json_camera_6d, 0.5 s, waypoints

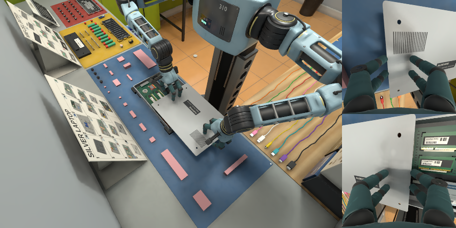R 7 -95 877, 20 73 66, -57 -46 68, 43, tips 19 -29 131, 19 31 131, -19 31 131, -19 -29 131. L 173 89 754, -16 32 93, -58 -79 18, 44, tips 19 29 131, 19 -31 131, -19 -31 131, -19 30 131. Base. Camera 750, -2 -55 -84
{"right": {"position": [0.007, -0.095, 0.877], "rotation": [-0.797, 0.512, -0.320, -0.569, -0.460, 0.682], "gripper": 0.043, "thumb": [0.019, -0.029, 0.131], "index": [0.019, 0.031, 0.131], "middle": [-0.019, 0.031, 0.131], "ring": [-0.019, -0.029, 0.131]}, "left": {"position": [0.173, 0.089, 0.754], "rotation": [-0.797, 0.515, -0.315, -0.582, -0.794, 0.176], "gripper": 0.044, "thumb": [0.019, 0.029, 0.131], "index": [0.019, -0.031, 0.131], "middle": [-0.019, -0.031, 0.131], "ring": [-0.019, 0.030, 0.131]}, "base": [0.000, 0.000, 0.000]}

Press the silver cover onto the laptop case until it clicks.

{"right": {"position": [-0.071, -0.177, 0.932], "rotation": [-0.795, 0.516, -0.318, -0.570, -0.458, 0.682], "gripper": 0.028, "thumb": [0.019, -0.029, 0.132], "index": [0.019, 0.019, 0.129], "middle": [-0.019, 0.019, 0.130], "ring": [-0.019, -0.029, 0.131]}, "left": {"position": [0.092, 0.002, 0.812], "rotation": [-0.798, 0.513, -0.315, -0.578, -0.799, 0.163], "gripper": 0.029, "thumb": [0.019, 0.029, 0.131], "index": [0.019, -0.019, 0.129], "middle": [-0.019, -0.019, 0.129], "ring": [-0.019, 0.030, 0.131]}, "base": [0.000, 0.000, 0.000]}
